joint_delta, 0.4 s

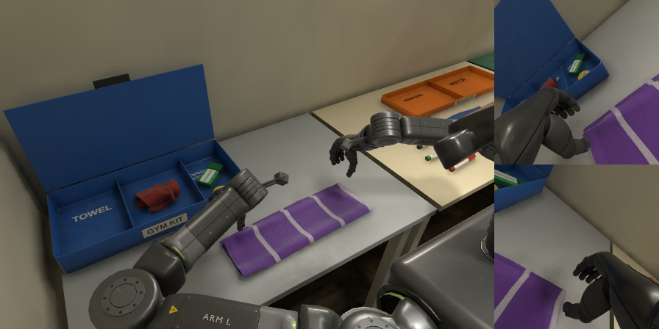R joints 87 49 -77 113 51 -81 66, 542 -188 103, 0 0 -100, 100 -4 0, 50, tips 15 14 124, 21 79 126, 4 79 125, -12 80 121, -27 81 109. L joints 98 53 -91 118 54 -74 70, 520 194 104, 0 0 -100, -100 0 0, 50, tips 15 -14 124, 21 -79 125, 4 -79 126, -13 -80 121, -27 -82 109. Torso joints 188. Base. Camera -29 429 777, 69 -35 -64, -47 -88 -3

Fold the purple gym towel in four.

R502557518503537534432490t500506500i500495500m500495500r500493500l500493500 L499471503498509510468506t500503500i500497500m500497500r500497500l500497500 B500500500
